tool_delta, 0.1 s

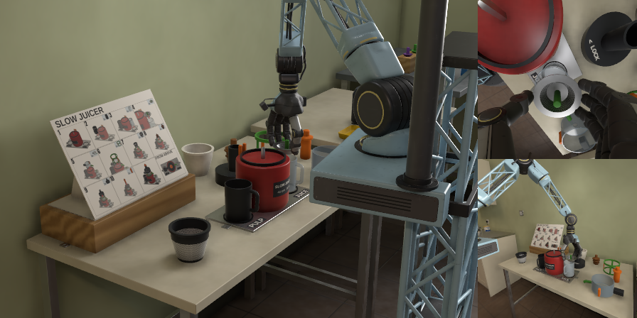R 162 788 2274, 0 100 -1, -40 0 92, 88, tips 0 -57 176, 30 46 178, 0 55 178, -30 46 178. Base. Camera 957, 0 35 94, 100 0 0

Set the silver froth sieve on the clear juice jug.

R502498502500500500485t500509500i500497500m500491500r500497500 B500500500
